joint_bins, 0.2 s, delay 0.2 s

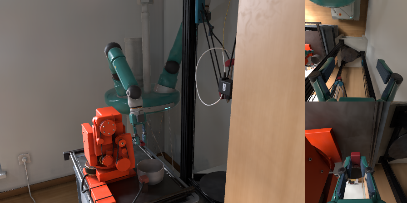R joints 10 48 86 -35 28 17, 628 -291 788, 31 -1 -95, 2 100 0, 21. L joints -24 16 57 -20 115 17, 414 197 1243, 0 0 -100, 0 100 0, 96. Torso joints 497. Camera 1694 -723 1335, -87 40 -29, 43 90 -2

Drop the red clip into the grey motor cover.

127 150 84 134 135 125 0 128 128 128 128 128 128 255 128
